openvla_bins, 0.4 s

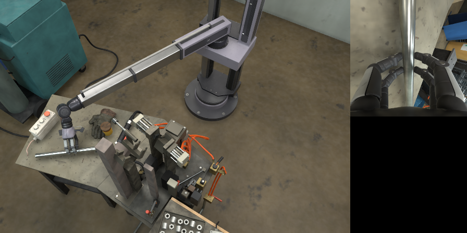R -592 197 1760, 10 93 35, 7 34 -94, 20, tips 19 -18 146, 18 18 146, -18 18 146, -18 -18 146. Camera 2271, -1 -52 -85

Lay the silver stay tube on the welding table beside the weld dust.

128 130 132 126 128 128 10 128 128 128 128 128 128 128 128 128 128 128 128
